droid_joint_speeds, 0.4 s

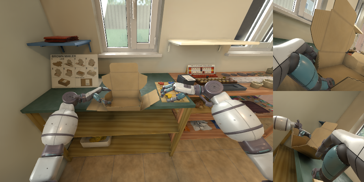R joints 64 42 -9 100 106 -65 -55, 765 -230 69, 30 57 -77, 23 74 63, 36, tips 22 30 153, 30 86 155, 6 86 154. L joints 67 19 0 85 86 -71 -7, 846 158 16, -7 -85 -52, -87 30 -38, 66, tips 44 -17 152, 29 -104 155, 6 -101 154. Torso joints 274. Base. Head -3 33. Camera 266 -5 444, 84 -5 -54, -5 -100 0

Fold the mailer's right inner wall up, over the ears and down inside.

[-0.02, -0.04, -0.06, 0.06, -0.07, 0.08, 0.03, 0.70, 0.000, 0.000, 0.000, 0.000, 0.000, 0.000, 0.000, 0.000, 0.000, 0.00, 0.00, 0.00, 0.00, 0.00, 0.00, 0.00, 0.42, 0.000, 0.000, 0.000, 0.000, 0.000, 0.000, 0.000, 0.000, 0.000, 0.001, 0.000, 0.000, 0.000, 0.00, 0.00]
